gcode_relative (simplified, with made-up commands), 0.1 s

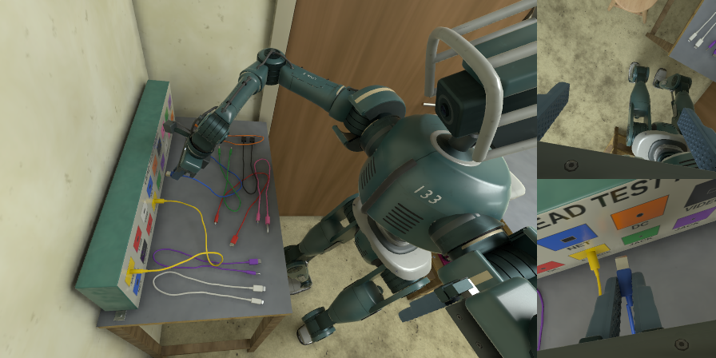R 552 -307 135, 47 -18 -87, -35 -94 1, 13. L 340 279 445, 0 0 -100, 0 -100 0, 110. Base. Camera 560 215 740, -33 -56 -76, -93 34 15

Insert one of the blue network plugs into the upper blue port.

T1 G91 G1 X9.5 Y9.2 Z0.1 A0.1 B-0.1 C1.4 S0.5
